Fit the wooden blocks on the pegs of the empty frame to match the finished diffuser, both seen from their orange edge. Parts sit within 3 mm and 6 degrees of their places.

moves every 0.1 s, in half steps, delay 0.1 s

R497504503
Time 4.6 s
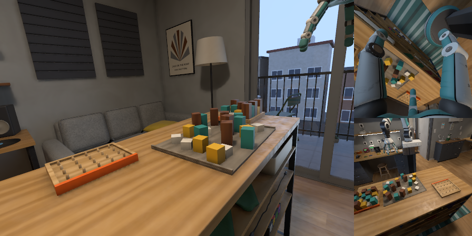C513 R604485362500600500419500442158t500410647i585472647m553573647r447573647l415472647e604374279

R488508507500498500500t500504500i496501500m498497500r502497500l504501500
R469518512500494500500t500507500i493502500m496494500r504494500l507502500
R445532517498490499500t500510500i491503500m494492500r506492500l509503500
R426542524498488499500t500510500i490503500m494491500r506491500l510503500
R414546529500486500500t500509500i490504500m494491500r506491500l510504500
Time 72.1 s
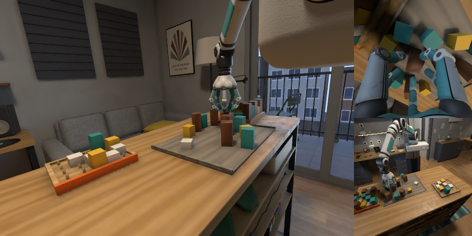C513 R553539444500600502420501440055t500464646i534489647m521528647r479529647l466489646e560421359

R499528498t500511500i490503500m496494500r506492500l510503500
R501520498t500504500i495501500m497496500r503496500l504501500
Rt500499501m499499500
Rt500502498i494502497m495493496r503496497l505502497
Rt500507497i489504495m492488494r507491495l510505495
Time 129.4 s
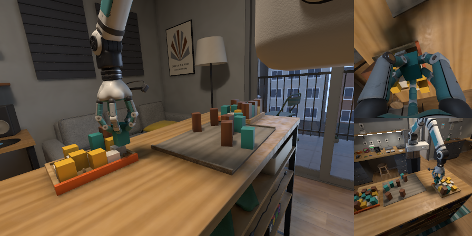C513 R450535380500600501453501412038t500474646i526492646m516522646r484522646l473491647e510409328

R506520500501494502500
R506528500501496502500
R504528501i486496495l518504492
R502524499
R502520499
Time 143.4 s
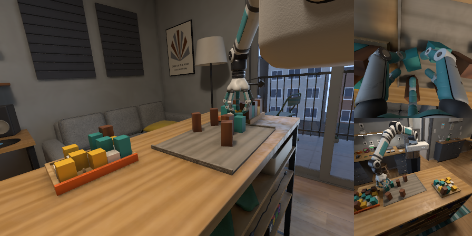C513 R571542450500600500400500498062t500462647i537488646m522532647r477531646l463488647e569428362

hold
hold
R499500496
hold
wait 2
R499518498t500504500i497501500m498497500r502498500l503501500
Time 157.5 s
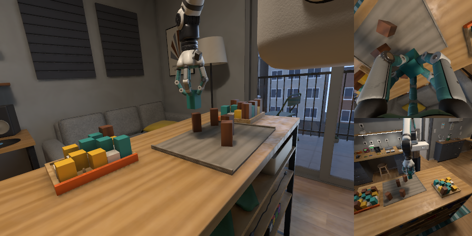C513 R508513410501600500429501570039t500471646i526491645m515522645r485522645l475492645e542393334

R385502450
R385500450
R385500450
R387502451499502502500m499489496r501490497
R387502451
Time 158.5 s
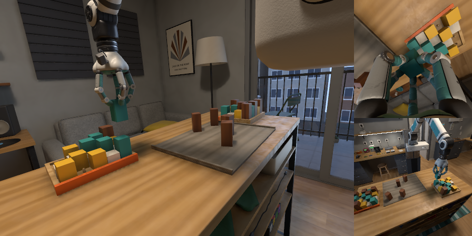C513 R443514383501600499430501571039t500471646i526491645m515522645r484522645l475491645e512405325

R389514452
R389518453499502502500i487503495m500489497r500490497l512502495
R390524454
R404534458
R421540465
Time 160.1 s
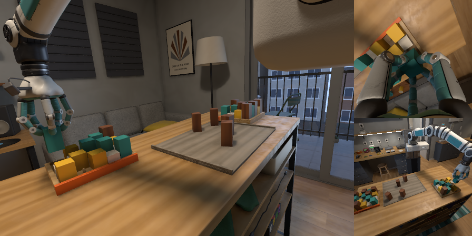C513 R405528367501600499431501572039t500471646i526491645m516521646r484522645l475491646e491439320

hold
R504500499
hold
R502504501t500512494m501490497r499490497l512501495
R500514500501500498500
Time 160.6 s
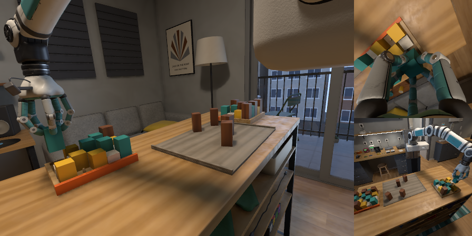C513 R405528367501600499431501572039t500471646i526491645m516521646r484522645l475491646e491439320

R501520498
R502518499
R504510501
R504516499
R504522499
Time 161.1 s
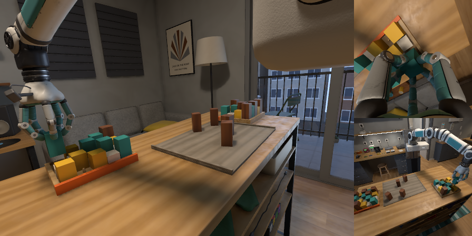C513 R404533367502600499431502572039t500471646i526491645m516521646r484521645l475491646e490444320

R502528499
R502530499
R504532499
R504528499i486502493r499491497l512501495
R506524500
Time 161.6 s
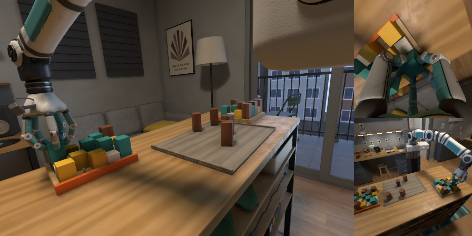C513 R404541367502600499431502572039t500471646i526491645m516521646r484521645l475491646e489450321

R504520499
R504518499
R505514497
hold
R504504499
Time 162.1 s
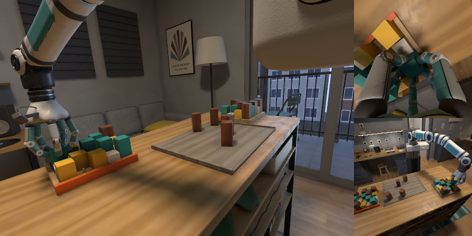C513 R405545367502600499431502572039t500471646i525491645m515521646r484521645l475491646e489452321

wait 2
R504502499t500508497i491501497m500495499r500495499l507500498
Rt500501500i498500500m500499500r500499500l501500500
R504500499t500499500i501500500m501500500r499500500l499500500
Rm501500500r499500500
R504500499t500499500m501501500r499501500
R504494499i501499500m501501500r499501500l499499500
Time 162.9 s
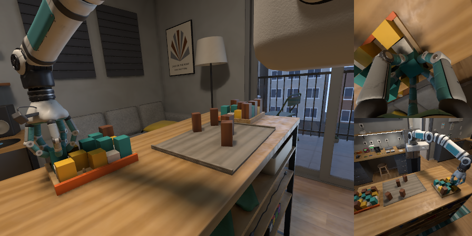C513 R405545367502600499431502572042t500468646i527491645m516523646r483523646l473491646e489452321

R504470499t500496500i504498500m503503500r497503500l496498500
R512446501t500492499i509497500m507508500r494507500l490497500
R538440513t500493500i508498501
R564450523t500496500r496506500
R585462531i503500501r498503501
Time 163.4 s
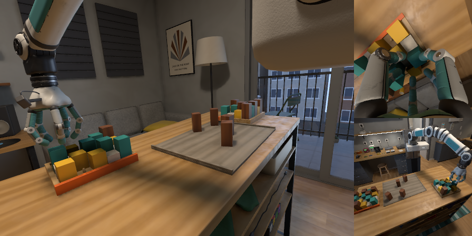C513 R412533370502600500431501572060t500461646i535488646m522530646r478530646l464488646e493434322

R605480539l499500501
R618492544499500502500
R624498546
R624500546
R624502546500500500500
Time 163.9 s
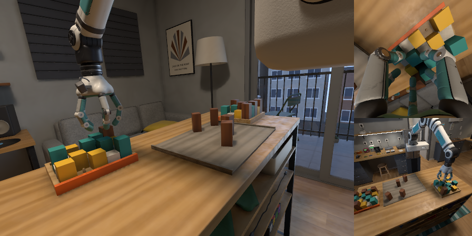C513 R443530382500600499431501572062t500461646i536488646m523531646r477531647l463488647e508412328

R622500547499500502500
R622500547
R622500545502502501500
R622502545
R622502545502500501500
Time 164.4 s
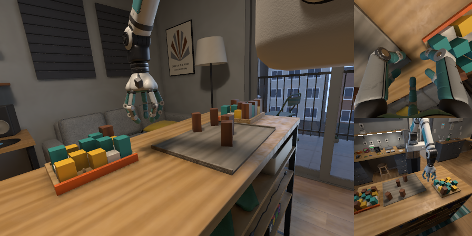C513 R476530395498600500431499573062t500461646i536488646m523531646r477531647l463488647e524402334

R624502546
R624500546502500501500
R622502545
R620504547502500501500
R622504547
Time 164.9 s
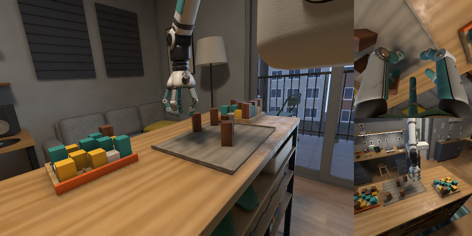C513 R509531408497600501431497572062t500461646i536488646m523531646r477531647l463488647e540399340

R622506545502500501500
R620508545
R615510543
R605512540502502499500
R587518531
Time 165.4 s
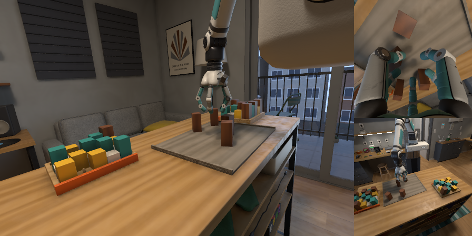C513 R541533420496600502431496573062t500461646i536488646m523531646r477531647l463488647e555401346

R560522521
R537520510
R515510504
hold
hold
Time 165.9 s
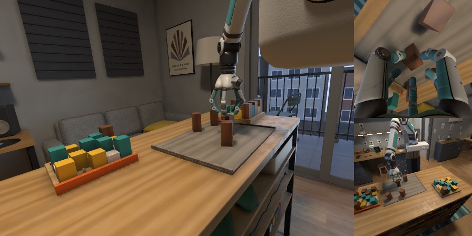C513 R550536424496600502432496573062t500461646i536488646m523531646r477531647l463488647e560404349

hold
hold
R499502498
R497502495
hold
hold
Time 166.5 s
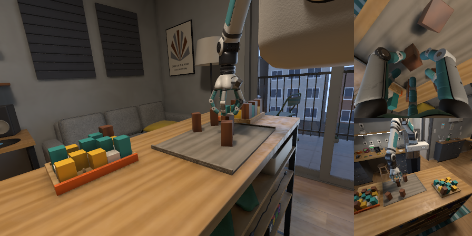C513 R550537424497600503432496573062t500461646i536488646m523531646r477531647l463488647e559404349

hold
R501516498t500502500i497501500m499498500r502498500l504502500
R501530498500502500500t500506500i494502500m497496500r504495500l507503500
R501530498t500509500i491503500m495493500r506492500l510503499
R502520501t500511500i489503500m493491500r507491500l511503499
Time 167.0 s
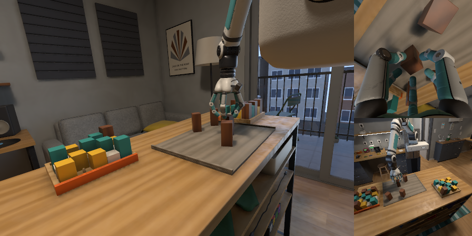C513 R549541424497600502432496573053t500466646i532490647m521528646r480527647l468490647e559407351

R502510499t500507500i495501500m494492500r503496500l505502500
Rt500504500i495501500m497497500r503496500l504502500
Rt500502499i497501499m499498499r503496498l502501499
Rt500506497i491503496m496493496r506491495l509502496
R501498498t500510495i486505493m493488493r509486492l514504493
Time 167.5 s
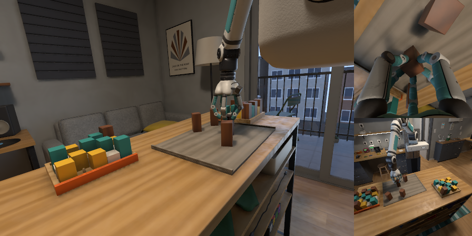C513 R550542424497600502432496573042t500471647i527491647m517524646r484523647l474492646e559408352

R501474498t500511495i485505492m492488493l514504493
R501442498m493489494
R501412498i486504493m494489495
R501390498i486504494
R499378498m496489496r506488495
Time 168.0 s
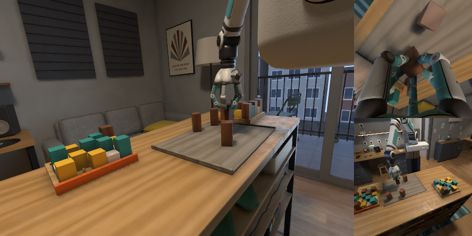C513 R550524424497600503432496573039t500471646i526492646m515522645r485522646l475492646e560398344

R491382495
R454418487
R411458477
R386486469t500511495i486503494m496488495r505487494
R378498467
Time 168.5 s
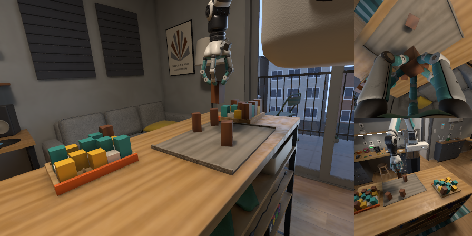C513 R533505420497600503432496573039t500471646i526492646m515522646r485522646l475492646e554389334

R378500467
R380500468499498502500
R381500466
R380502468m497488495r504487494
R380502468
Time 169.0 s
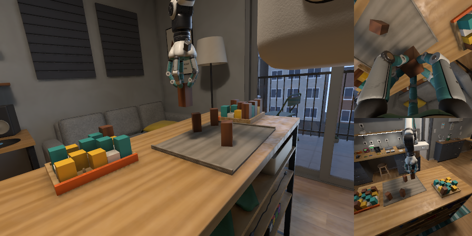C513 R499505411497600502432496573039t500471646i526491646m516522646r485522646l475492646e540391331

R380500468500498500500
R382500468r503487495
R382502468
R382502468499498502500
R380500468
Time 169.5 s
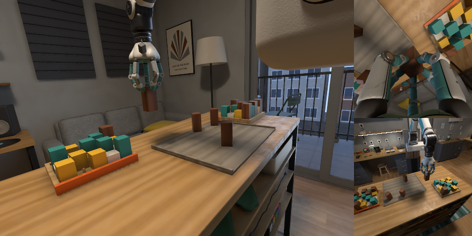C513 R466505402498600502431497572039t500471646i526491646m516522645r485522646l475491646e525398330

R382500468
R382500468
R382500468499498502500i485504493m498489495r502487495l514503493
R384500469
R399500473
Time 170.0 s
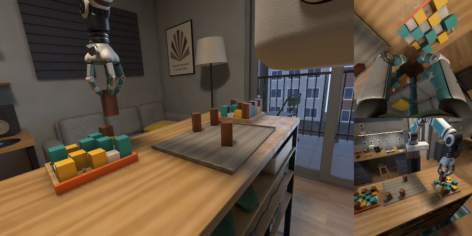C513 R432505394498600502430497571039t500471646i526491646m516522645r485521646l475491646e508414329

R413500477
R424506480
R442530483
R463554490
R485558496m499489496r501488495
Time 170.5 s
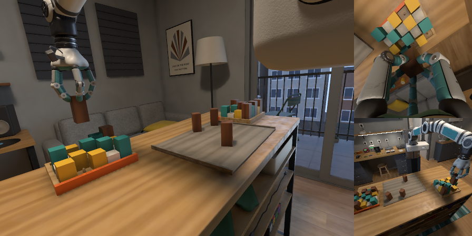C513 R413511389497600502430497571039t500471646i526491646m516522645r485521646l475491646e497436329

R499546498
R504524499
hold
hold
hold
hold
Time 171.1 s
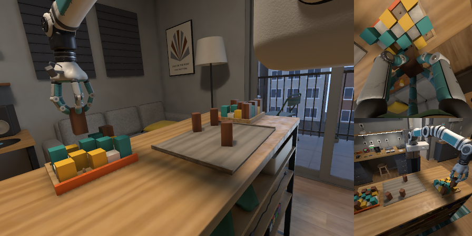C513 R412518389497600502430497571039t500471646i526491646m516522645r485521646l475491646e496439329

Rt500512495m500489497r500488496l514504493
R506500500
R508498500
hold
hold
R505500497500498500500
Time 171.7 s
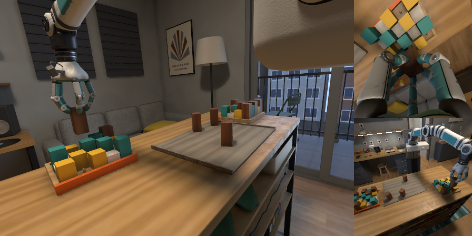C513 R413518389497600502430496571039t500471646i526491646m516522646r484521646l475491646e497438329

hold
R502506499
R502518499498498499500
R502528499
R504530499
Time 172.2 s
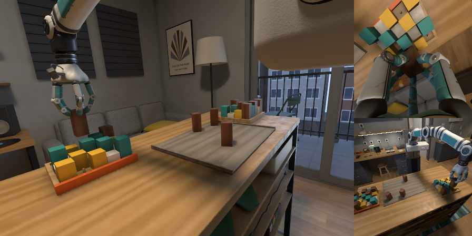C513 R412521389497600501429498570039t500471646i526491646m516522646r484521646l475491646e496442329

R504534499i484503492m501489496r500489496
R505546497
R505554497
R502554499
R502546499
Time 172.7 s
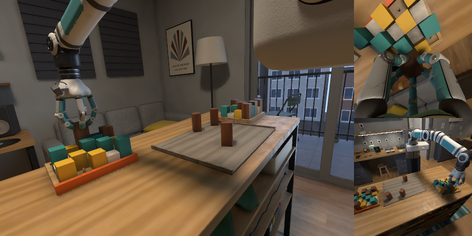C513 R412534389497600501429498570039t500471646i526491646m516521646r485521646l475491646e495450330

R505532497
R505520497
R504516499
R504512499
hold
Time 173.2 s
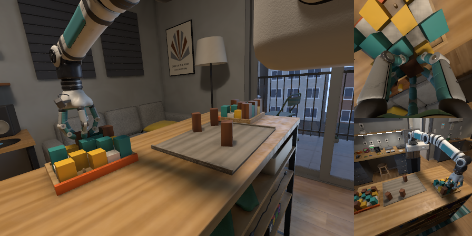C513 R412540389497600501429497570039t500471646i526491646m516522646r485521646l475491646e495454330

R505504497
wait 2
Rt500507497i492501497m500495498r500494498l508502497
R505502497t500499500i499500500m500499500r500499500l501500500
Ri501500500m501500500r500501500l499500500
R505500497t500499500m501500500r499500500
Ri501500500m501501500r499501500l499500500
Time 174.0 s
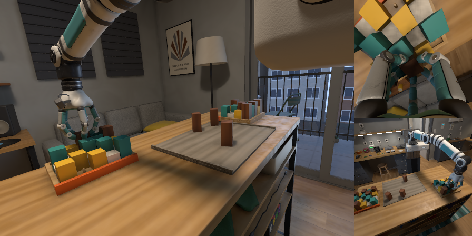C513 R412539389497600501429497570042t500469647i527491647m516523646r485523646l473491646e495454330

R504494499t500499500m501501500r498501500
R508472500t500495500i505498500m504504500r496504500l495498500
R515450504t500491500i509497500m506508500r493508500l490497500
R540448520t500493500l491497500
R569460534500502500500
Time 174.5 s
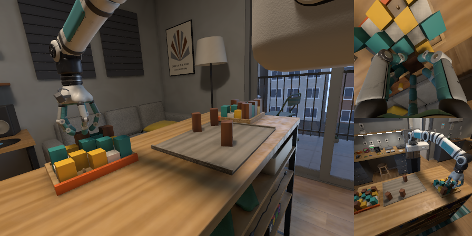C513 R414532390497600501429497570055t500463647i533489646m520528646r480528646l467489646e497442331

R589472546m501502501
R604486553500502500500
R611496557501502498500
R612498559501502498500
R612500559499502498500
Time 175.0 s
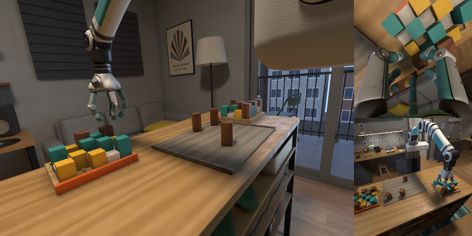C513 R440527404497600501430497571062t500461647i537488647m523531647r477531646l463488646e510424338

R613500557499504498500
R611500557
R611502557501502498500
R612502559501502498500
R612502559
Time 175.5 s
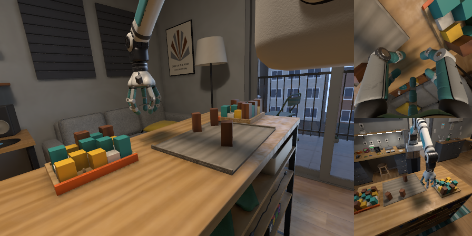C513 R470528420499600501432499573062t500461647i537488647m523531647r477531646l463488646e524418345

R613504557499502498500
R611506557499504498500
R610510559
R610512559500502500500
R602516552
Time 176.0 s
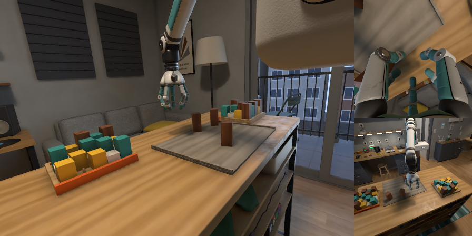C513 R501529436500600500433500574062t500461647i537488647m523531647r477531646l463488646e537421354

R589522544501502498500
R567528534
R543532523502502501500
R524526511
hold
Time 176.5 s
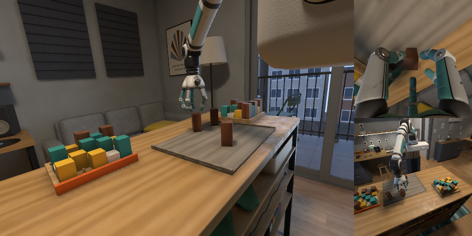C513 R520536446499600500434500575062t500461647i537488647m523531647r477531646l463488646e545428359

hold
hold
hold
hold
R497500497
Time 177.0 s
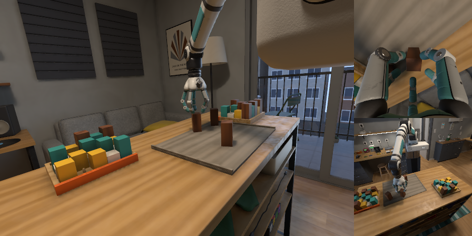C513 R520536447500600500434500576062t500461647i537488647m523531647r477531646l463488646e545428359

hold
hold
R501502498
hold
R501504498t500502500i499501500m499498500r501499500l501501500
R502516499500504500500t500505500i495502500m497495500r503496500l504502500
